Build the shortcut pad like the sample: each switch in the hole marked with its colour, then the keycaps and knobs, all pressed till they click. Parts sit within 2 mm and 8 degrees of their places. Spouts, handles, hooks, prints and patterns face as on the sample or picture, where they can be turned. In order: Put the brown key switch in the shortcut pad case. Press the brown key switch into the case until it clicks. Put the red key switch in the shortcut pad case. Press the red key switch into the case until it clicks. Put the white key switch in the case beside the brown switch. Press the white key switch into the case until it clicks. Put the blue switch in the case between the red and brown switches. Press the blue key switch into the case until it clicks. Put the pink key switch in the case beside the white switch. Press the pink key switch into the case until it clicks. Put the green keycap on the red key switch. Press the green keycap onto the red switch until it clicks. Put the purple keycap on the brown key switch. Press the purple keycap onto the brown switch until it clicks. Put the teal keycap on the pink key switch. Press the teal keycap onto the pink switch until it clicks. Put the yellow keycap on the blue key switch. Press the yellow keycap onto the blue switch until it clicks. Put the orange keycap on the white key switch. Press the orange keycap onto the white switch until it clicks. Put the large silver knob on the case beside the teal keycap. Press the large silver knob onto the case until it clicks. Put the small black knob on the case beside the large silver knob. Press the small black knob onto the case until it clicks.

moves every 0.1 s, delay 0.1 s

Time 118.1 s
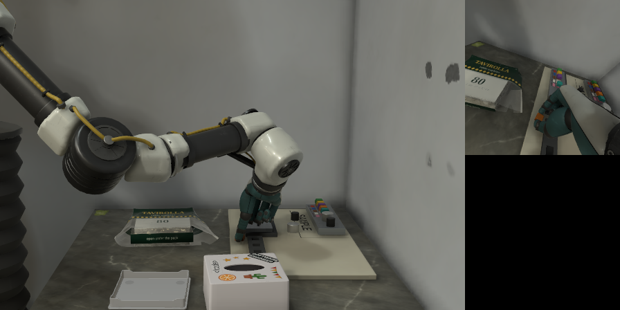C511 R505596536469595503511500599004t515533625i515560626m507544574r490540566l479539559e448545475

Rt500504499i501496499m500499499r500500499l500500499
Rm500499498r500500498
Rm500500497l500500498
Ri500497499r500501498
hold
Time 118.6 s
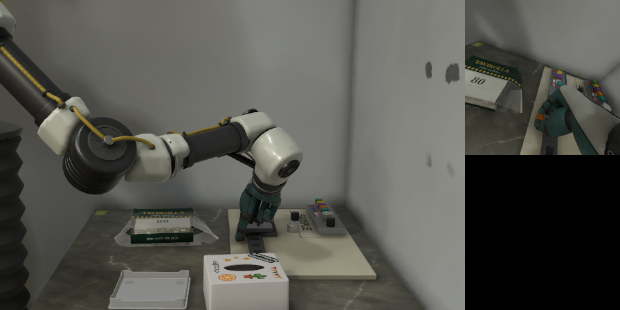C511 R505596536469595503511500599004t515533625i516560626m507544571r490541563l478539557e448545475

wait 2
R498498500
R498494500
R499488501500502500500
R500479503500506500500
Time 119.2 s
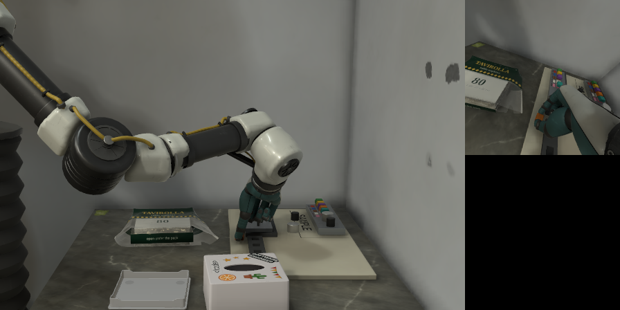C511 R505594536469595504512500599004t515533625i515560626m507544571r490541563l478539557e449544474

R501475506500510500500
R501477510500514499500
R502482513500517500500
R503487515500519500500
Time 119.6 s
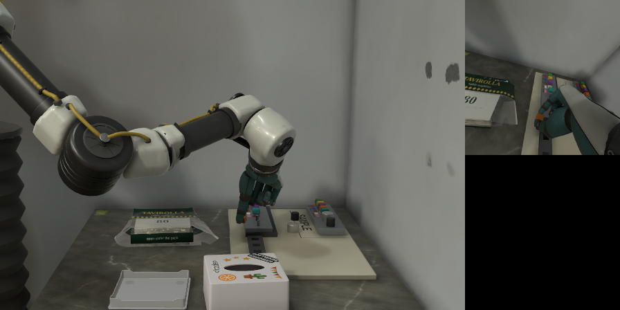C511 R506586540471595509531500595004t515533625i515560626m507544571r490541563l478539557e448544469

R503491516500519500500
R503494518500519500500
R503495518500519500500
R503496518500519499500
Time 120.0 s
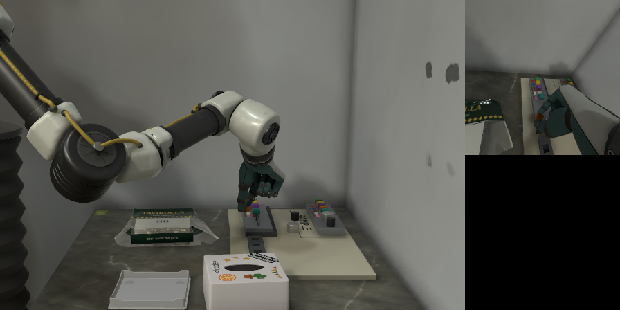C511 R508583547474595517555501583004t515533625i515560626m507544571r490541563l478539557e444548472

R503497518500519499500
R504498518500519500500
R504497519500519500500
R503498519500519500500
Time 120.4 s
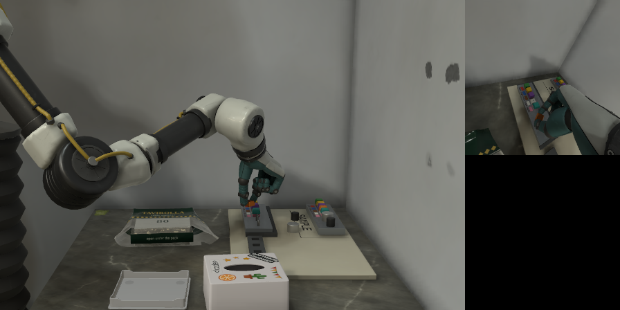C511 R511583555479595523576500565004t515533625i515560626m507544571r490541563l478539557e439554481

R503499518500519499500
R503500517500520499500
R503500517500519499500
R502501516500518500500
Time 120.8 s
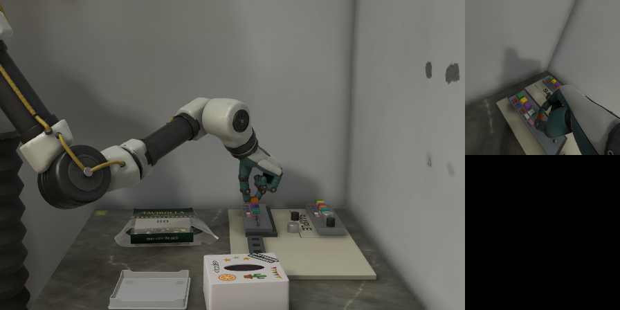C511 R513583563487595528591500542004t515533625i515560626m507544571r490541563l478539557e433558493

R502502514499517500500t501504499m500499499
R501503511499515499500
R500505508500512499500
R499506505500508500500
